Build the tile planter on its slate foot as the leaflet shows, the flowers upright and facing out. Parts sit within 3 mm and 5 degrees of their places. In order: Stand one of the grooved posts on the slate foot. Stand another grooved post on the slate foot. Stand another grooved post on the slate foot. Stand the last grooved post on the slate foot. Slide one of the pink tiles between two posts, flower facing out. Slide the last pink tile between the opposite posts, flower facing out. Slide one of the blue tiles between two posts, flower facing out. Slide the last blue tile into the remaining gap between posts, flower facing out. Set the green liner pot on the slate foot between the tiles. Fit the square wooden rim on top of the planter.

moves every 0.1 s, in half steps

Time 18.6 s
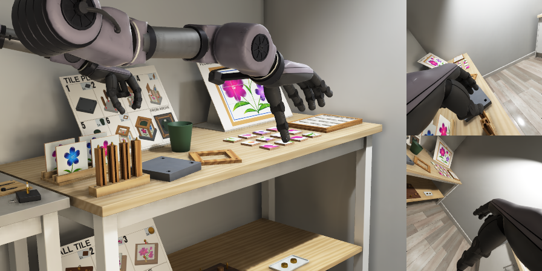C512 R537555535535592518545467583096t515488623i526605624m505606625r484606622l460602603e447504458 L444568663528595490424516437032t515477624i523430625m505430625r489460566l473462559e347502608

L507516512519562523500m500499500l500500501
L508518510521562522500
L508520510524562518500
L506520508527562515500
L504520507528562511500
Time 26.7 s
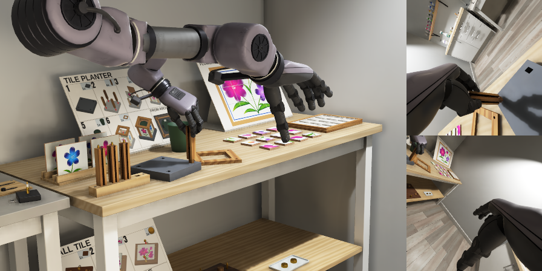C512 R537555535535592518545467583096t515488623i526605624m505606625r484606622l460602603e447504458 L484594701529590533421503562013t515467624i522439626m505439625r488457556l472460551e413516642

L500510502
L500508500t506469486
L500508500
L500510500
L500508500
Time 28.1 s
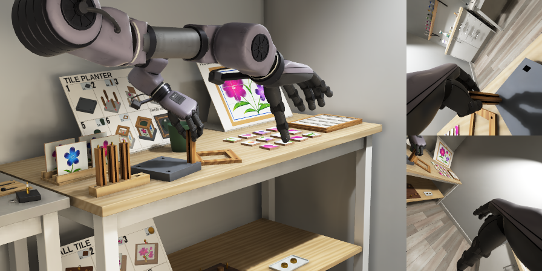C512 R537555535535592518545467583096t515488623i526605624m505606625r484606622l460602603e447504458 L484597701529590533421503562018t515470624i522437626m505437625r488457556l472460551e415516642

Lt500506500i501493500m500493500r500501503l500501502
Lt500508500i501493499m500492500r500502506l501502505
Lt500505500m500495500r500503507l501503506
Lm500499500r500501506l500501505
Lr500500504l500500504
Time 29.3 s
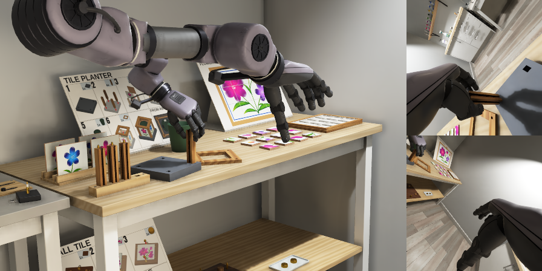C512 R537555535535592518545467583096t515488623i526605624m505606625r484606622l460602603e447504458 L484596701529590533421503562032t515477624i523430625m505430625r489460566l473462559e414516642

L498458500
L498448500
L492452492500502500500
L482466481
L459478459500506500500
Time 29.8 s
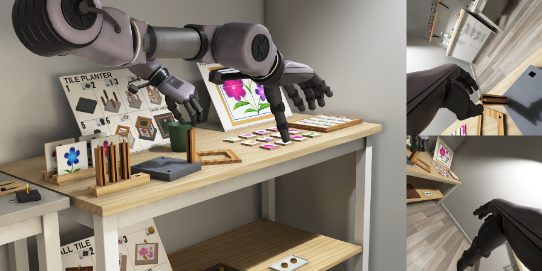C512 R537555535535592518545466583096t515488623i526605624m505606625r484606622l460602603e447504458 L482585699529590533422502562032t515477624i523430625m505430625r489460566l473462559e404517640

L438484441502508500500
L419490426502508500500
L413494421502508499500
L407498419502510499500
L405504419500510500500
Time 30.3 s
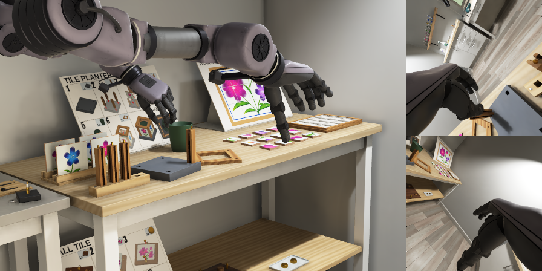C512 R537555535535592518545467583096t515488623i526605624m505606625r484606622l460602603e447504458 L462582681531589533426500568032t515477624i523430625m505430625r489460566l473462559e375515630

L406508423500508500500
L409512428500506498500
L421516437500506498500
L440522452500504500500
L467528475
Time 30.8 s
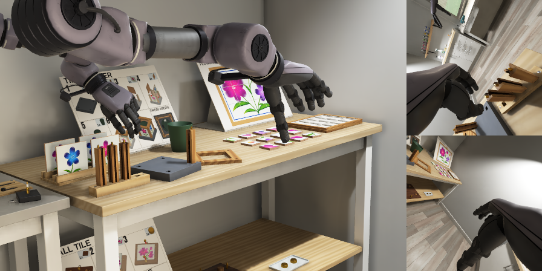C512 R536555535535592518545467583096t515488623i526605624m505606625r484606622l460602603e447504458 L441586663533589532430500572032t515477624i523430625m505430625r489460566l473462559e354503624

L483536487
L497540497
L502540500
L502532500
L500522500
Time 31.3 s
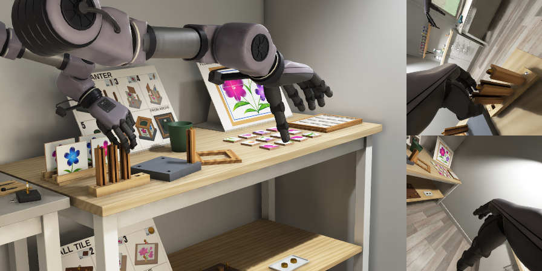C512 R537555535536592518545467583096t515488623i526605624m505606625r484606622l460602603e447504458 L439595662533589532430500572032t515477624i523430625m505430625r489460566l473462559e357508620

L498512500
L498508500
L500504500
hold
hold
L500502500
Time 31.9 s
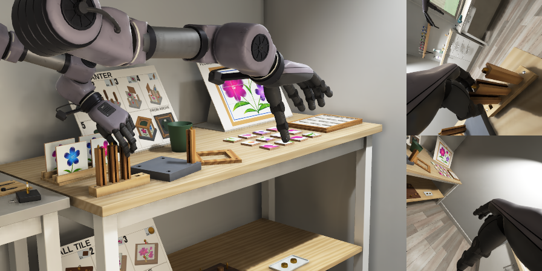C512 R537555535535592518545467583096t515488623i526605624m505606625r484606622l460602603e447504458 L439597662533589532430500572032t515477624i523430625m505430625r489460566l473462559e359509620

hold
L500500500
hold
L500498500
L502498500t500499500m500501500
Lt500496500i500504500m500505500
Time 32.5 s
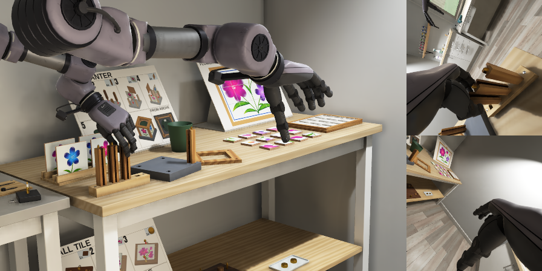C512 R537555535535592518545467583096t515488623i526605624m505606625r484606622l460602603e447504458 L439597662533589532430500572031t515476624i523430625m505431625r489460566l473462559e359509620

Lt500496500
Lt500496500i500504500m500505500
Lt500496500i500504500m500505500
Lt500496500i500504500m500505500
Lt500496500i500504500m500505500
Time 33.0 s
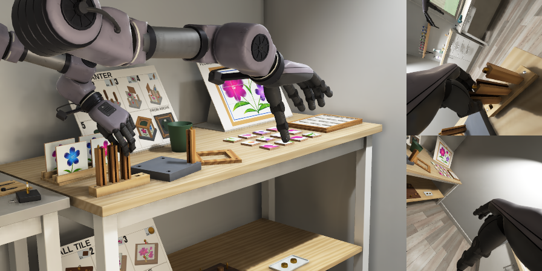C512 R537555535535592518545467583096t515488623i526605624m505606625r484606622l460602603e447504458 L439597662533589532430500572018t515471624i522437625m505438625r489460566l473462559e359509620

Lt500501500i500504500m500500499
Li500504500m500499500
Lt501488497i500504499m500506498r500500499l500500499
Lt503474492i499508497m500512496r500500497l500500497
Lt504466486i499513494m500516493
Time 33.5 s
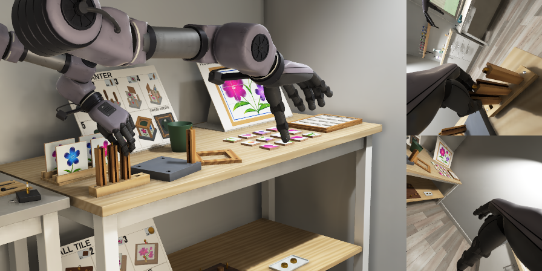C512 R537555535535592518545467583096t515488623i526605624m505606625r484606622l460602603e447504458 L439597662533589532430500572014t515469624i522439625m505439625r489460564l473462557e359509620

Lt503469487i499515494r500500497l500500498
Lt503469487i499516494m500517492r500500497l500500498
Ll500500498
Lr500500497l500500498
hold
L500498500r500499497l500499498
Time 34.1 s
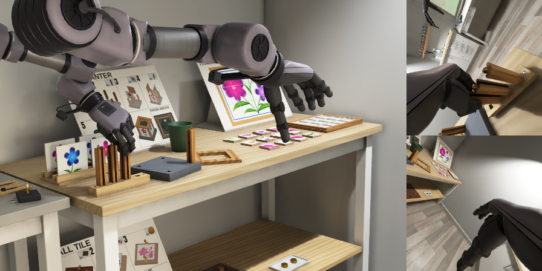C512 R537555535535592518545467583096t515488623i526605624m505606625r484606622l460602603e447504458 L439597662533589532430500572014t515468624i522439625m505440625r489460559l473462554e359509620

L500488500
L500476500
L501468504r500499498l500499498
L505468512
L515472532
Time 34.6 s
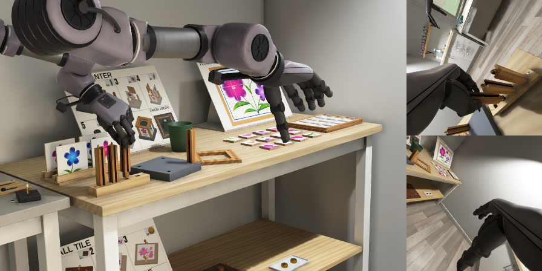C512 R537555535535592518545466583096t515488623i526605624m505606625r484606622l460602603e447504458 L440591663533589532430500572014t515468624i522439625m505440625r488458556l472460551e356506622

L525478556500498498500
L537486583500494498500
L543490599500492500500
L549492611500490500500
L547494611500490500500
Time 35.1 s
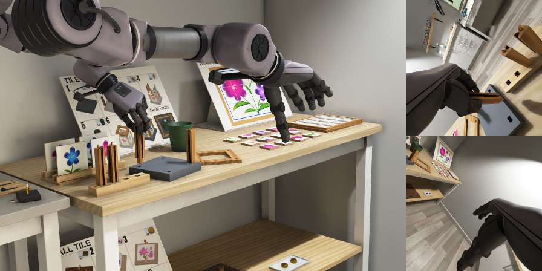C512 R537555535536592518545466583096t515488623i526605624m505606625r484606622l460602603e446504458 L449587685532589533427500568014t515468624i522439625m505440625r488458556l472460551e367509635

L546496612500490500500
L547498611501488502500
L541500601501488502500
L535502585502490500500
L522506561502492500500
